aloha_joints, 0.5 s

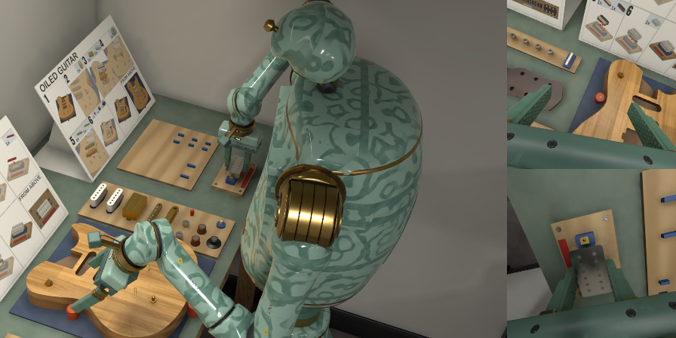R joints -14 86 -38 123 64 -58 -14, 201 -410 43, 0 0 -100, 98 -20 0, 41. L joints 4 11 -20 124 26 -101 53, 446 181 156, 65 0 -76, 0 -100 -1, 110. Torso joints 445. Base. Camera 125 1158 1341, 1 -77 -64, -99 -11 11
[0.073, 0.186, -0.343, 2.167, 0.462, -1.761, 0.928, 1.00, -0.246, 1.500, -0.658, 2.145, 1.122, -1.015, -0.238, 0.37, 0.445, 0.000, 0.000, 0.000]

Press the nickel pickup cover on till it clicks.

[0.073, 0.186, -0.343, 2.165, 0.461, -1.760, 0.928, 1.00, -0.243, 1.486, -0.659, 2.134, 1.122, -1.019, -0.247, 0.49, 0.445, 0.000, 0.000, 0.000]
